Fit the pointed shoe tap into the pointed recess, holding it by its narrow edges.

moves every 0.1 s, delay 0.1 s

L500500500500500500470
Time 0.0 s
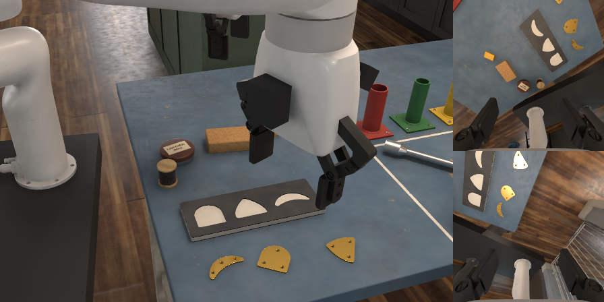C536 R520582352500600500564500423089e437521284 L504581435502600497464497407089e402522473

L506503494500502497500
L514507486499505492500
L521512479498507487500
L525514477497507482500
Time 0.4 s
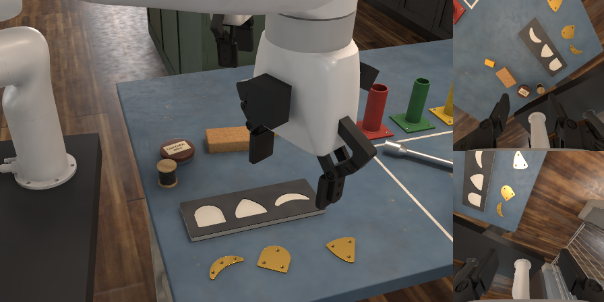C536 R520582352500600500564500423089e437521284 L507583431508600496460499408059e403522473

L527517475497507480500
L527519472497508480500
L530523470497509484500
L532529467498510489500
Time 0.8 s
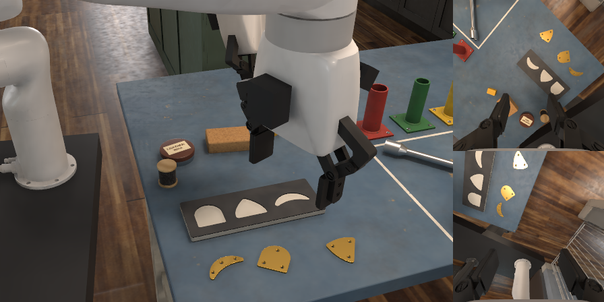C536 R520582352500600500564500423089e437521284 L518590421532594490451507413059e403522473

L534534465500510493500
L534537465501511494500
L534538466501511495500
L532541468501510496500
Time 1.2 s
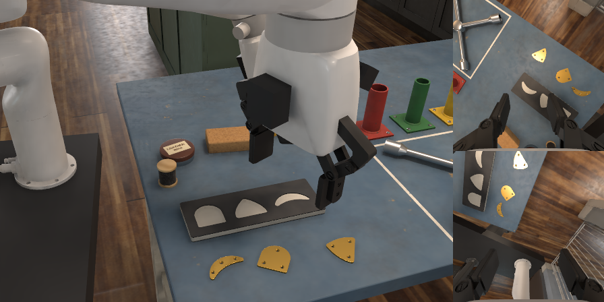C536 R520582352500600500564500423089e437521284 L532603407538591485439512421059e415520459

L530540471503510500500
L526540475506509505500
L522535479507508510500
L516532483508507515500
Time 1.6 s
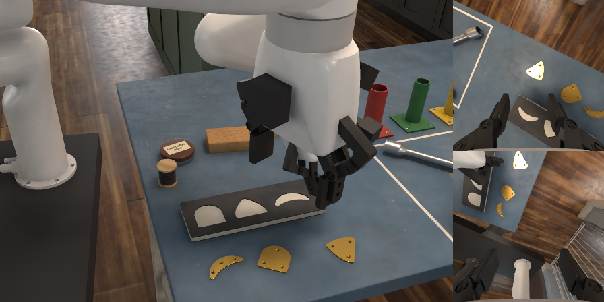C536 R520582352500600500564500423089e437521284 L543620396532594486429514431059e429526438

L513527487509507517500
L510526489509507517500
L508526490508507515500e532534478
L508526492506507511500
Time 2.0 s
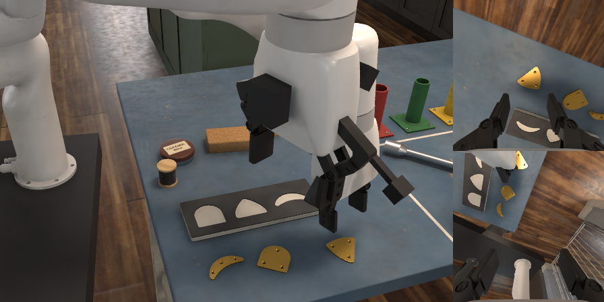C536 R520582352500600500564500423089e437521284 L548631390509600496420504440059e444538426

L505523494503505507500
L503516497
L501508500
hold
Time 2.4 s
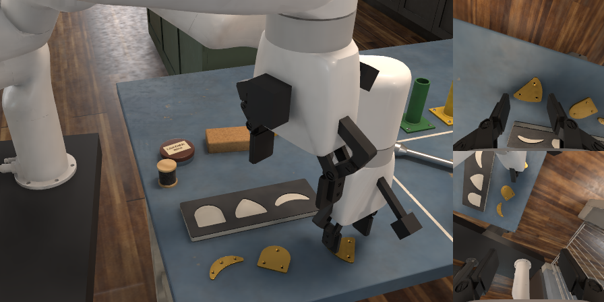C536 R520582352500600500564500423089e437521284 L550639388500600500417500445059e453548421

hold
hold
hold
hold
L500501500
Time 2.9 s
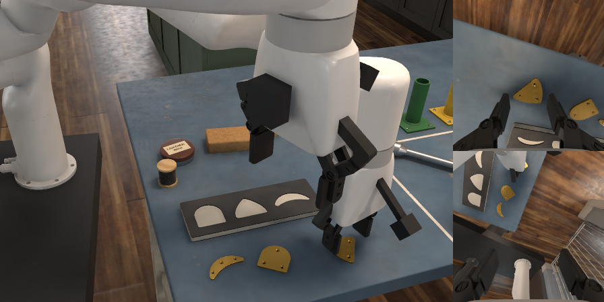C536 R520582352500600500564500423089e437521284 L550640388500600500417500445059e453548421

L501503500
L502505500
L502506500
L501506500
L500506500
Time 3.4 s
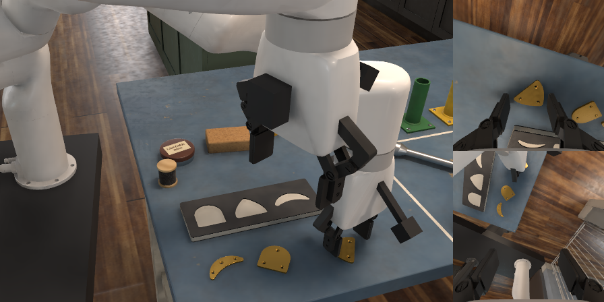C536 R520582352500600500564500423089e437521284 L551641388500600500417500445059e454549420

L499507501
L500506500
L500506500
hold
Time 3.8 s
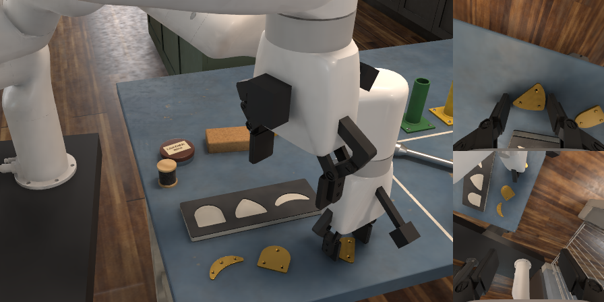C536 R520582352500600500564500423089e437521284 L550644388500600500417500445059e454550420

L499500500
hold
hold
hold
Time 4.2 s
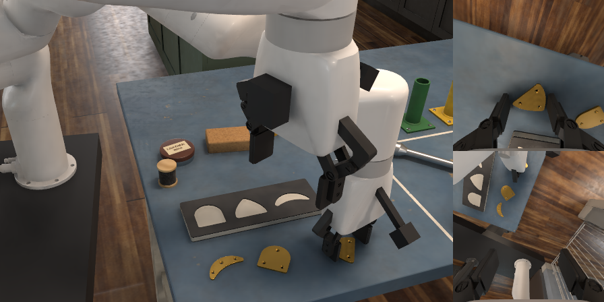C536 R520582352500600500564500423089e437521284 L550644388500600500417500445059e454549420

hold
hold
L501500500500500500489
hold
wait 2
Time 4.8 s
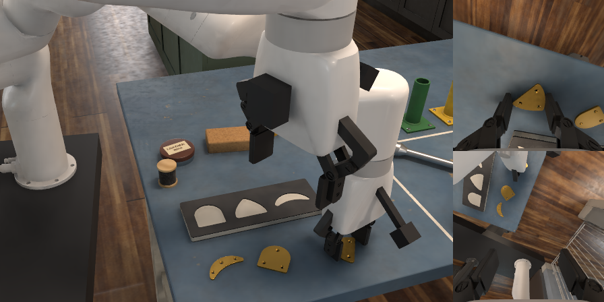C536 R520582352500600500564500423089e437521284 L551643388500600500417500445051e454549420

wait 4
L500499500
L500493501
L499488501499502498500
L497486502497506493500
L494490503496509489500
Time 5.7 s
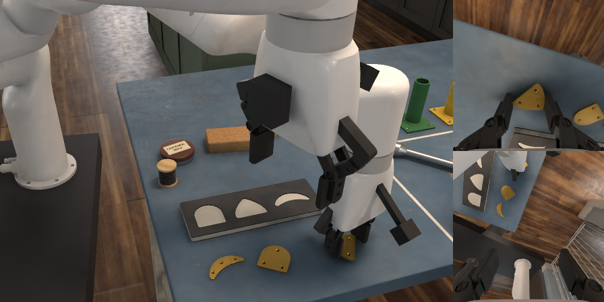C536 R520582352500600500564500423089e437521284 L551641388501600499416500445050e453548421

L491492504495510486500
L491490504494510484500
L490491506494510483500
L488493507496510483500
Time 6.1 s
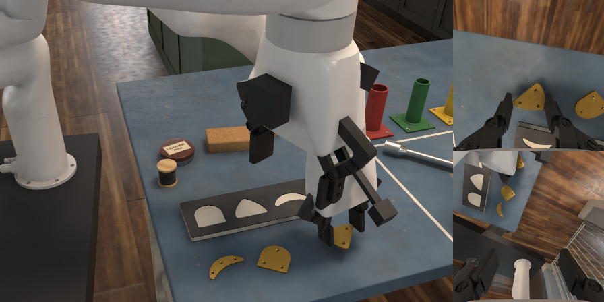C536 R520582352500600500564500423089e437521284 L548637390519598491411513456050e444537426

L484492508497511484500
L480491510499513487500
L474492516503516491500
L470493517507517495500
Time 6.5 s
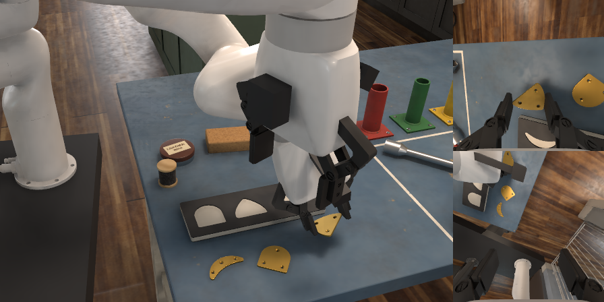C536 R520582352500600500564500423089e437521284 L541634393537591482410531470050e435529434

L468495517508518497500
L468498518509518499500
L470501519510517500500
L474501514510516503500
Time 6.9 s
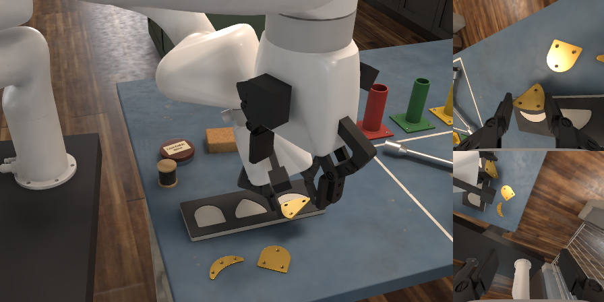C536 R520582352500600500564500423089e437521284 L529632401538591482408538497050e426524443

L479504512511513508500
L485504510511511512500
L487504507512510514500
L489505506511509515500
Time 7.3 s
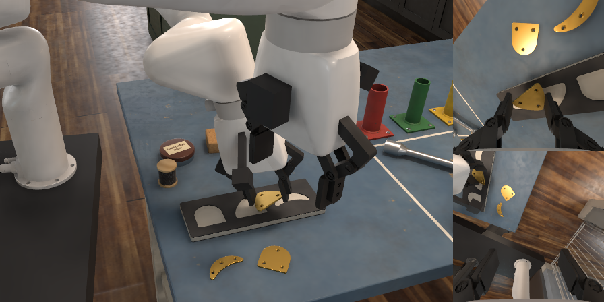C536 R520582352500600500564500423089e437521284 L519633406527596490407529521050e422522448

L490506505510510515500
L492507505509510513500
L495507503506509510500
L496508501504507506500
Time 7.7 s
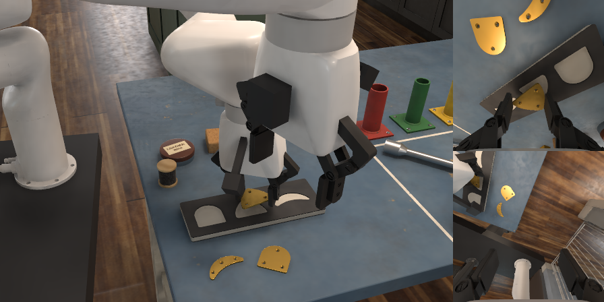C536 R520582352500600500564500423089e437521284 L515635408508600501407507537050e426523444

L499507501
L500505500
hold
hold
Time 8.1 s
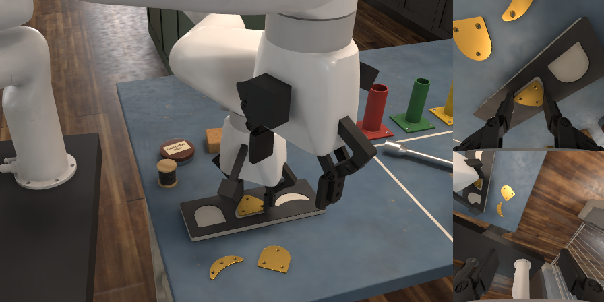C536 R520582352500600500564500423089e437521284 L514638409503600504410501543048e428524442

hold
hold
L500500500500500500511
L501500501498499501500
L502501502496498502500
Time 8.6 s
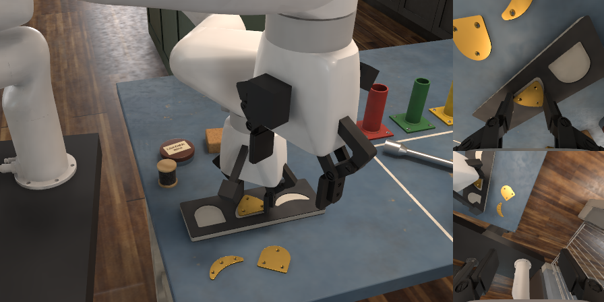C536 R520582352500600500564500423089e437521284 L514638409503600504410501543050e428524442

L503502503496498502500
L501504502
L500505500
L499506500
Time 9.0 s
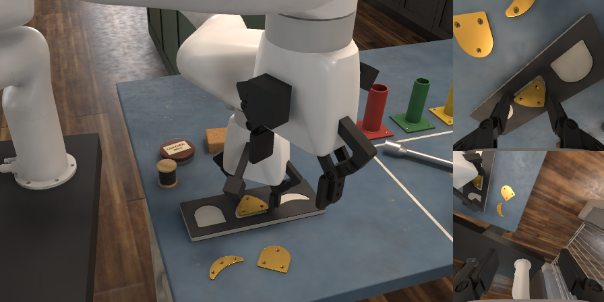C536 R520582352500600500564500423089e437521284 L515639409500600500409500541059e429525442

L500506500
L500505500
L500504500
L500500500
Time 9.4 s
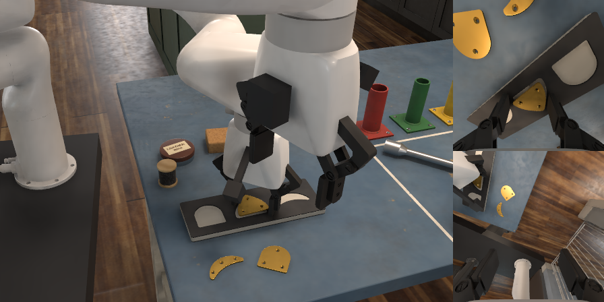C536 R520582352500600500564500423089e437521284 L515641409500600500409500541060e430525441

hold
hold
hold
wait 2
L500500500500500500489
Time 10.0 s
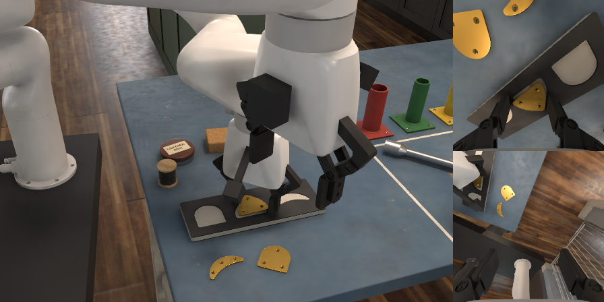C536 R520582352500600500564500423089e437521284 L515641409500600500409500541059e430525441

hold
hold
hold
hold
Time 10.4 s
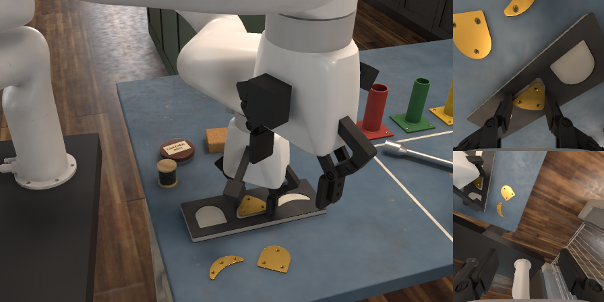C536 R520582352500600500564500423089e437521284 L515640409500600500409500541051e430525441

hold
L499501501500500500497
hold
L499500501
hold
L500500500
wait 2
L499500498
L498500496500501500500
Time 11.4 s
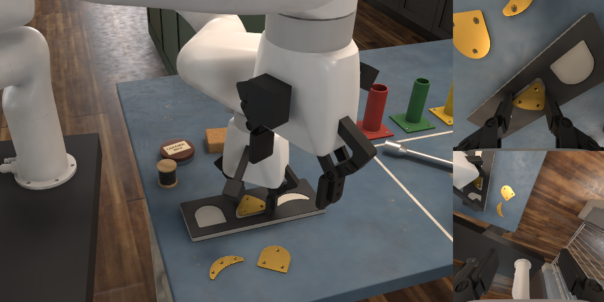C536 R520582352500600500564500423089e437521284 L515640409500600500409500541050e430525441

L497500495
L498500496
hold
hold
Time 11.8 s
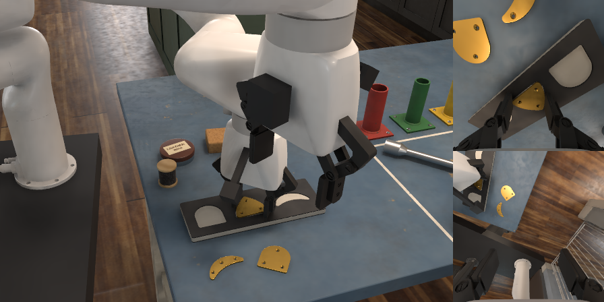C536 R520582352500600500564500423089e437521284 L514640408500600500409500542050e430525441

hold
hold
hold
L500500499
hold
hold
L500500499
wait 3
L500500500500500500511
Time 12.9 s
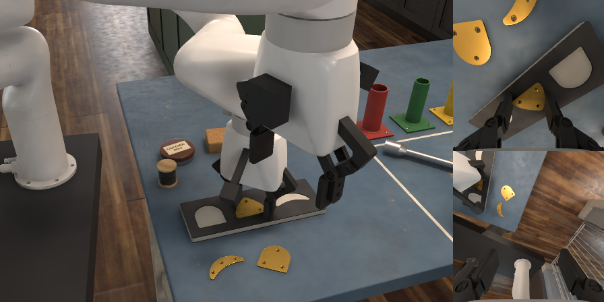C536 R520582352500600500564500423089e437521284 L514640408500600500409500542050e430525441

hold
hold
hold
L500499500500500500508
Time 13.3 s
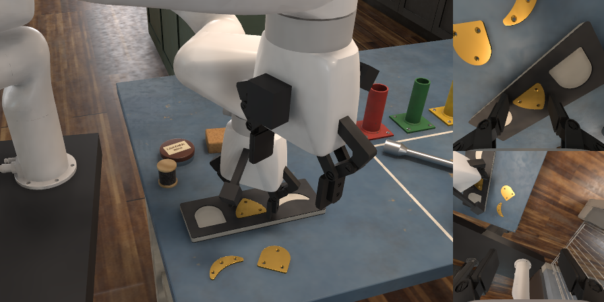C536 R520582352500600500564500423089e437521284 L514640408500600500409500542061e430525441

L500494500
L500486500500500500521
L498473501499500498500
L496463502498500496500
